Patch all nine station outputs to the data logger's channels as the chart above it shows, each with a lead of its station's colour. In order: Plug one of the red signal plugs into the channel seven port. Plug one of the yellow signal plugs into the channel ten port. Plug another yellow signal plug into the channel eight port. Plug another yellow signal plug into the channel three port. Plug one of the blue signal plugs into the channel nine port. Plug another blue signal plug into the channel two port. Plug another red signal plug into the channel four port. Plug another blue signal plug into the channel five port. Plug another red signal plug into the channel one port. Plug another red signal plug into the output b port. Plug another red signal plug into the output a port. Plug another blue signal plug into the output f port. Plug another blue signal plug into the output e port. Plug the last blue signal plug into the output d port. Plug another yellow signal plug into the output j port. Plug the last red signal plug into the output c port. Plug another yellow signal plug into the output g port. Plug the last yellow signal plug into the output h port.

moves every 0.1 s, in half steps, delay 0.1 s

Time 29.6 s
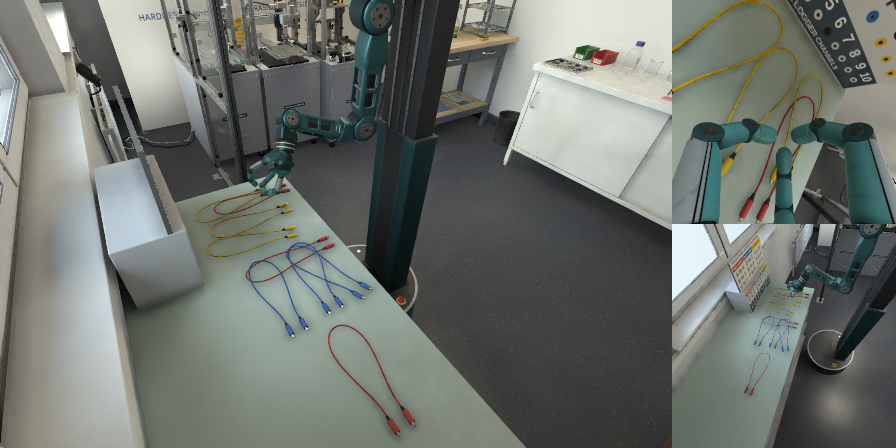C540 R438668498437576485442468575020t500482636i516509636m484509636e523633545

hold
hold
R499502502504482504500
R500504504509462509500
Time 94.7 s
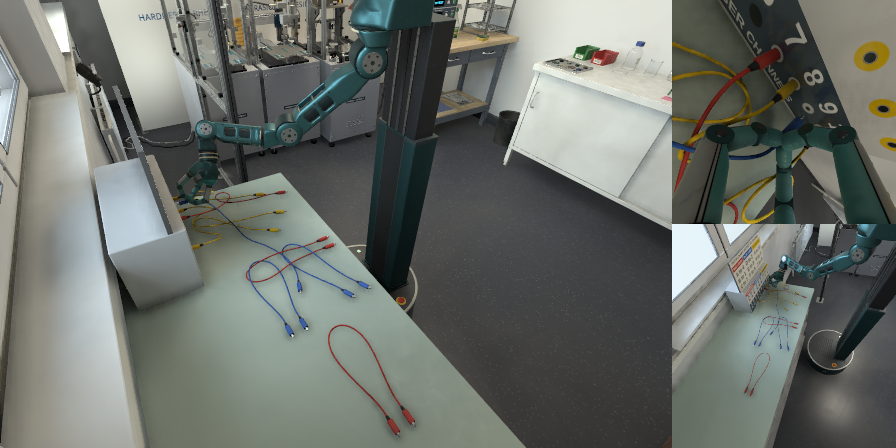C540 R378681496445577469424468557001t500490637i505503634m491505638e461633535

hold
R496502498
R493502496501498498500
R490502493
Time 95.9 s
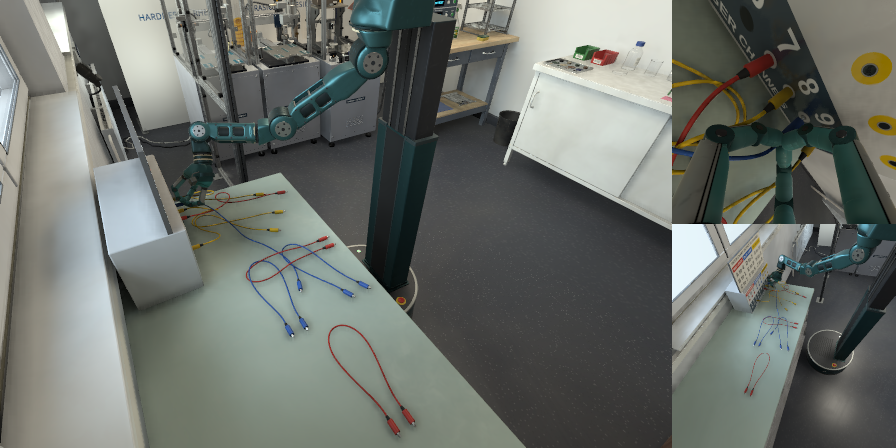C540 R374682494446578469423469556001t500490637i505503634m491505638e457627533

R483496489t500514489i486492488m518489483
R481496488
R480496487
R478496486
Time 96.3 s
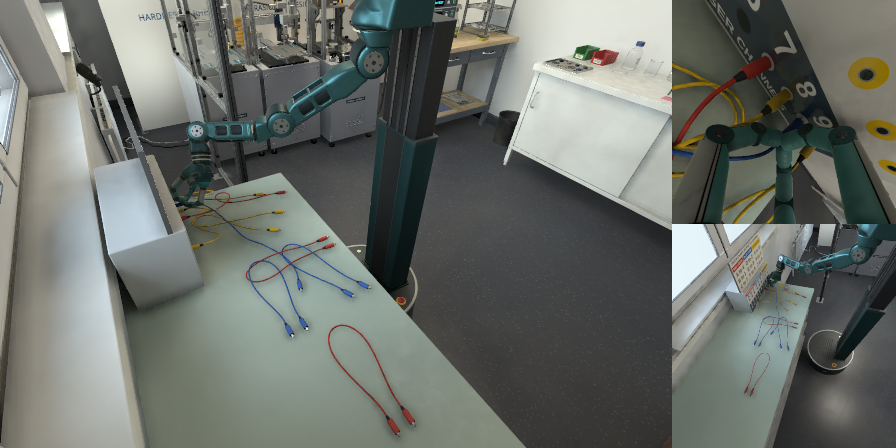C540 R374682493447579469423470556000t500490637i505503634m491505638e455624533

hold
hold
R487498491
R490498493
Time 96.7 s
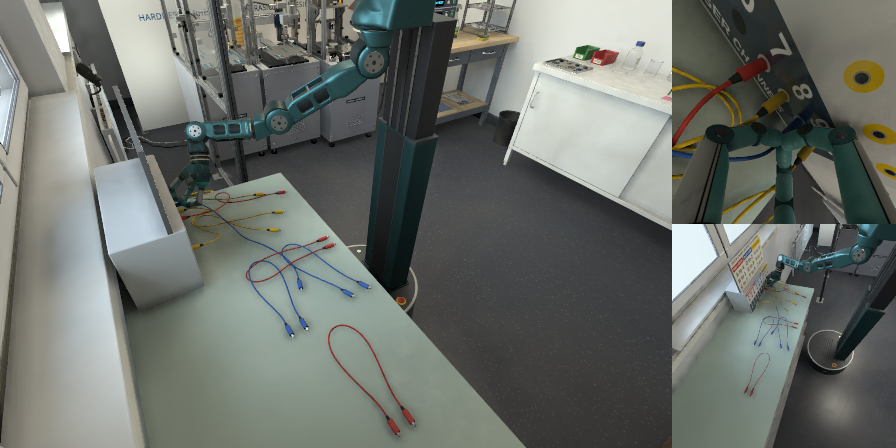C540 R373681493447579469423470556001t500490637i505503634m491505638e453622532

R494498495
R497498496
R499498497
hold
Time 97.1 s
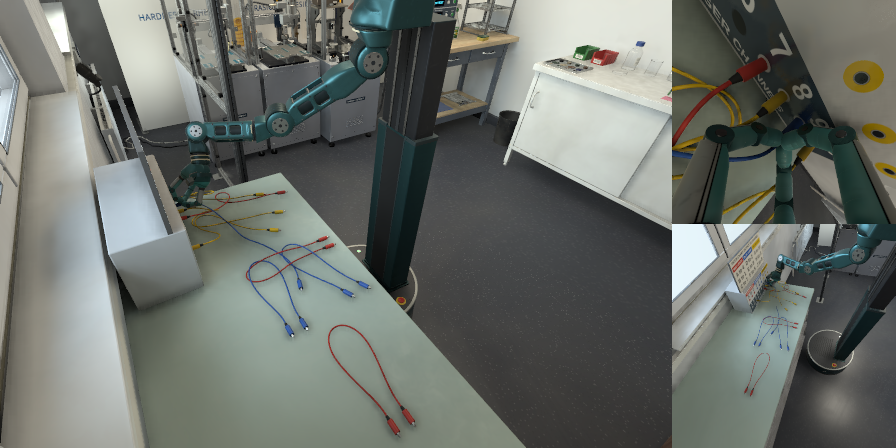C540 R373681493446578469423469556001t500490637i505503634m491505638e455624533

hold
hold
R500498500
R502498501t500511491i490494491m515491486
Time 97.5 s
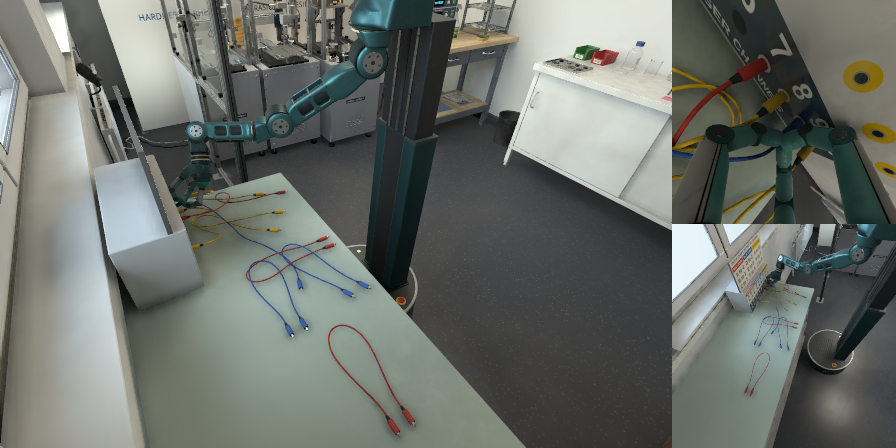C540 R373681493446578469423469556000t500490637i505503634m491505638e455625533

Rt500502495i499500497m505497493
Rt500494499i509505501m496503498
Rt500491500i511506502m493504499
Rt500491501m492505500
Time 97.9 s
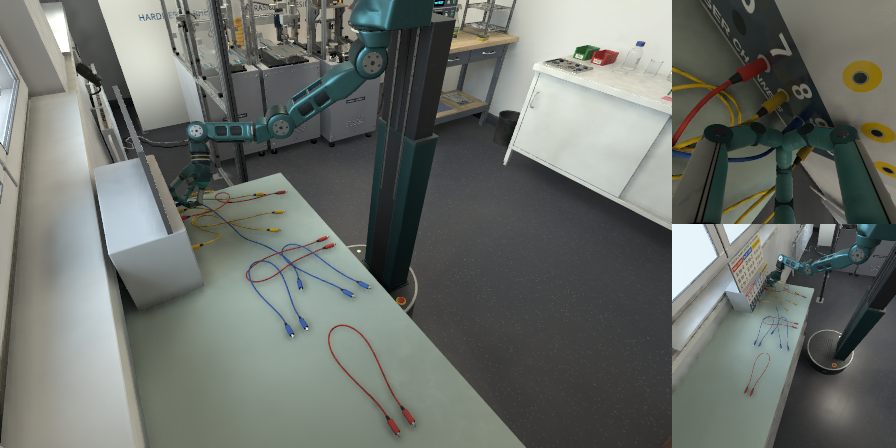C540 R373681493446578469423469556003t500489636i506503633m491505636e455625533

Rt500493500m493504501
R502502501m495503501
Rt500497500m496502501
hold
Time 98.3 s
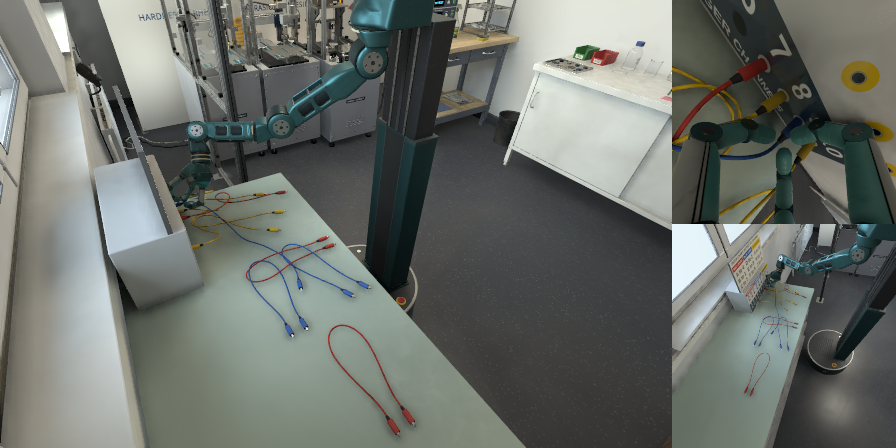C540 R373681493446578469423469556021t500480636i515509636m484509636e456625533

Rt500499501i501501501
R504500502
R509500505t500500501m499501501
R516496508t500500501
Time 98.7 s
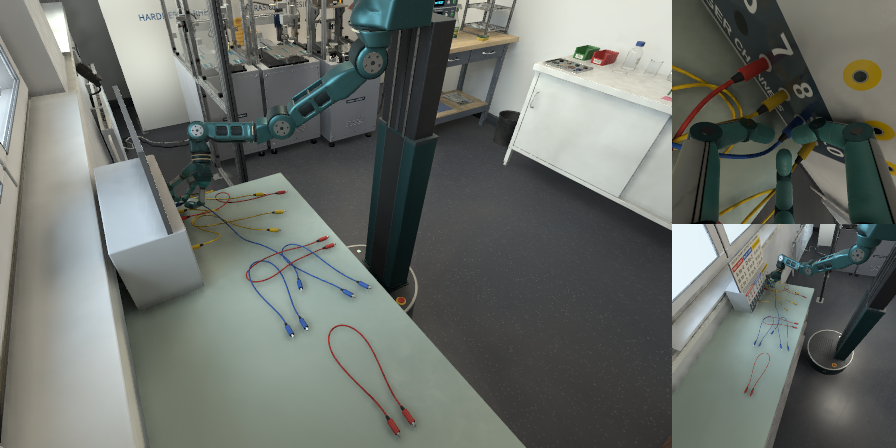C540 R374681493446578469423469556023t500480636i516509637m482510636e456626533

R520482513t500501501m500500501
R520478513
R512486506t500502500m502499500
hold
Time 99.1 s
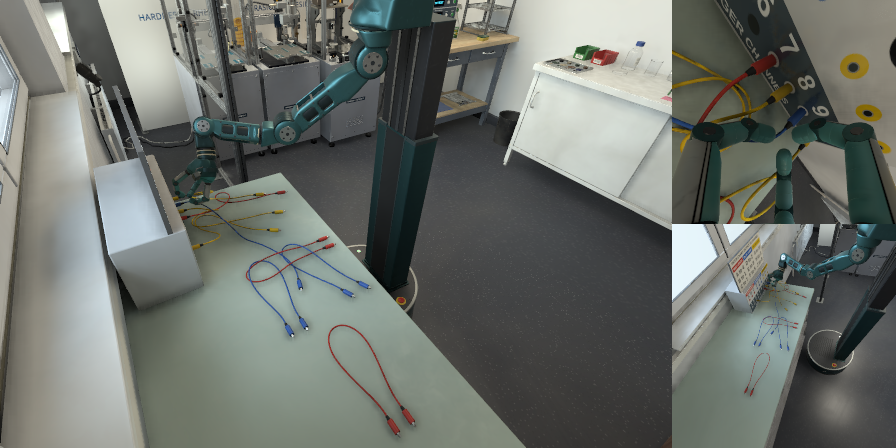C540 R378678496446578469423469556023t500480637i516509637m482510637e460632535

R498500499t500501499
hold
R500496500
R500486500e499486497
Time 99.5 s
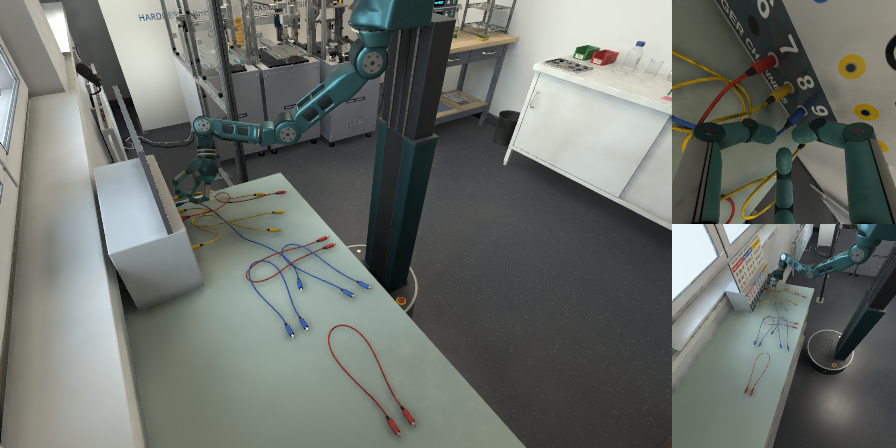C540 R378678496446578469423469556021t500482636i516509637m483510637e460632535

R500470500e499468497
R500456500e499458497
R502452501e501458498
R502452501e499458497
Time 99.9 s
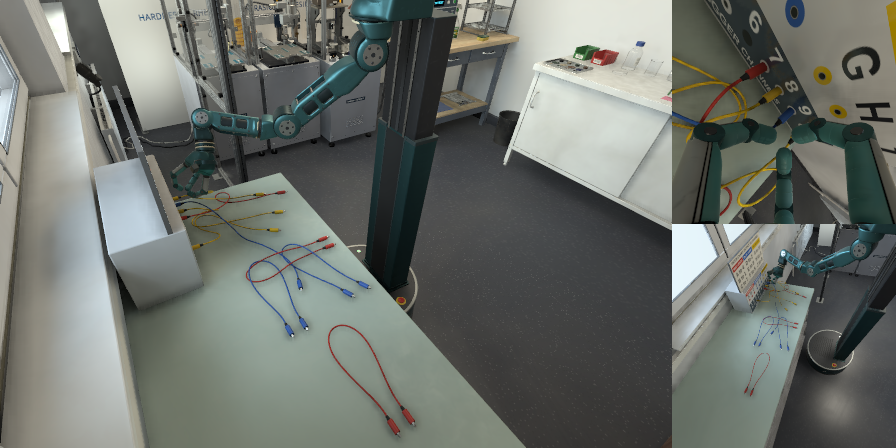C540 R378670496446578469423469556021t500482636i516509637m484510637e460626535

R500460500e499458497
R500474500e501462498
Re501482498
R500500500
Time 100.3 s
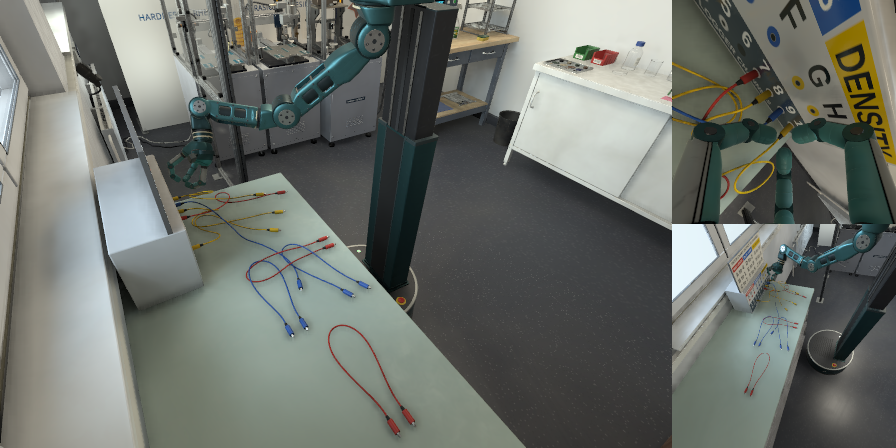C540 R378662496446578469423469556021t500482636i516509637m484510637e460617535

hold
hold
hold
R528506485501490498500
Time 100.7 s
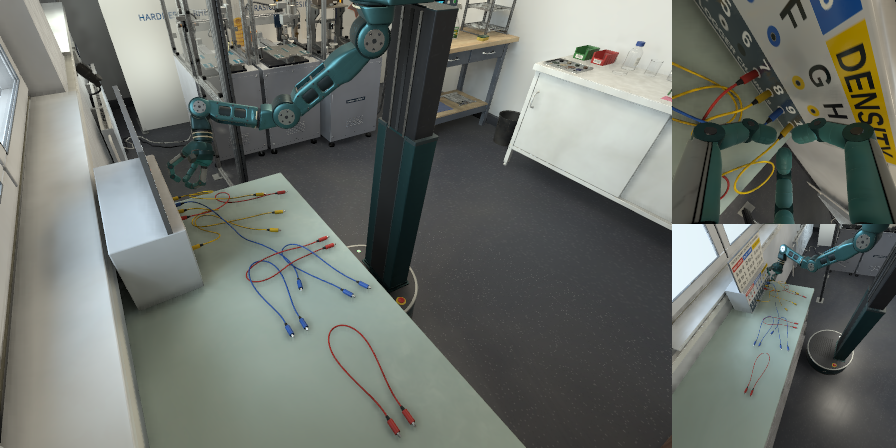C540 R378663496446578469423469556021t500482636i516509637m484510637e460617535

R557514468498480499500
R581520451496472500500
R600522441496466500500
R610522434495464502500
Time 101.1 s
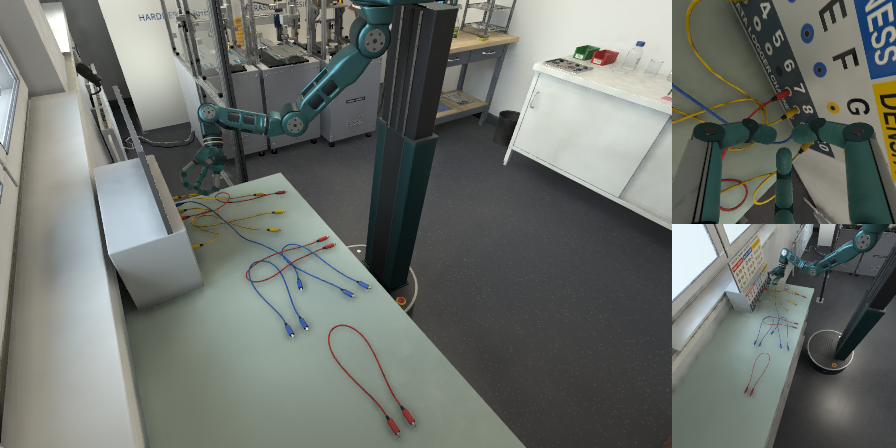C540 R392666488452578459415470543021t500482636i516509637m484510637e466624533

R611520431495462502500
R610518428494462504500
R609514427494462504500
R609514427495462502500
